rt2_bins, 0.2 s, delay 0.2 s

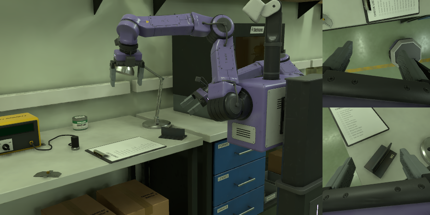R 526 11 154, 39 72 -58, 92 -35 18, 94. L 366 467 348, 28 -7 -96, -31 -95 -3, 94. Camera -734 1158 518, 77 -60 -21, -62 -79 -2

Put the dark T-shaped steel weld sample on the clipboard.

0 130 133 119 130 135 100 0 128 128 128 128 128 128 0
